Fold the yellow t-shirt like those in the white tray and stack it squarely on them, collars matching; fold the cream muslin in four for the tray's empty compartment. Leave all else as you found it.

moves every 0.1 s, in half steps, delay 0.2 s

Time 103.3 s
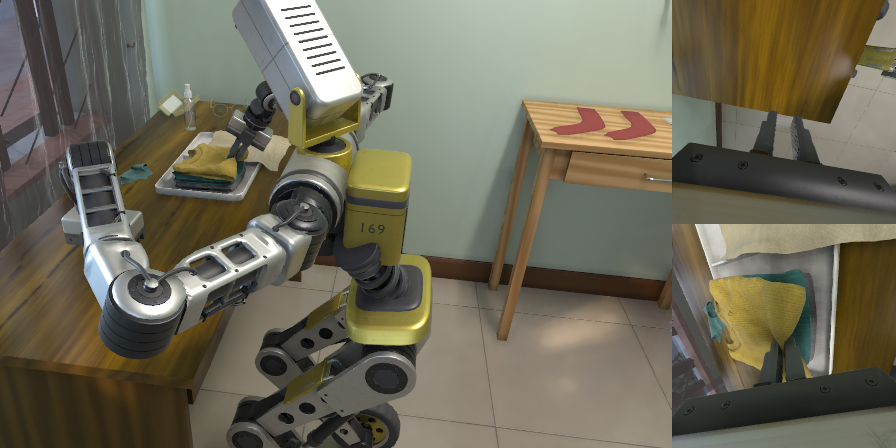C531 R438665599451587507587549499006e533621621 L416648441501600500599499487020e450612380

hold
hold
hold
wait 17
R501498501499502496500
R501498504499504493500
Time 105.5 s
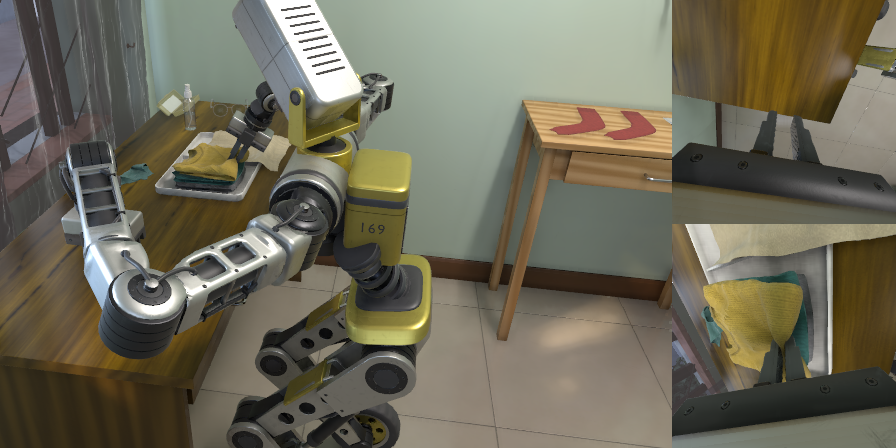C531 R439666600452587507587548496006e533621621 L416648441501600500599499487020e450612380

R501498504
R501500501499502499500
hold
R500500500
R500500500500500500534
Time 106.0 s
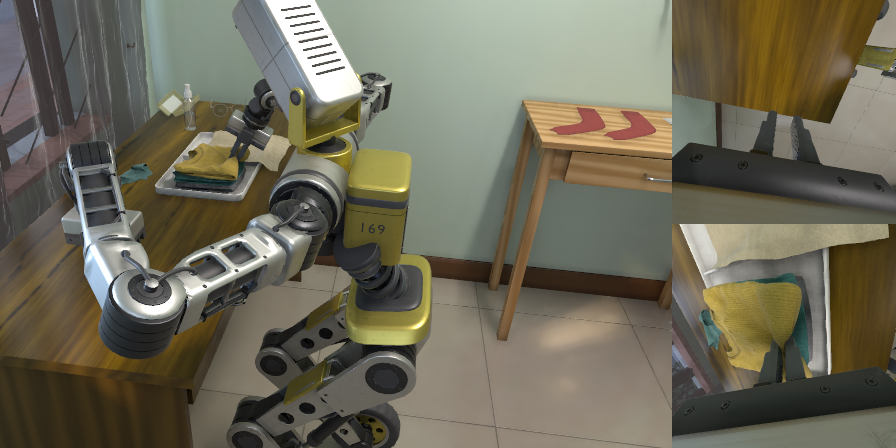C531 R439666600455589507589545494006e531621622 L416648441501600500599499487020e450612380

R503496500500500494500
R507494502499500490500
R508490500498500486500
R511488497498500483500
R511484497498500480500
R510480499498500480500
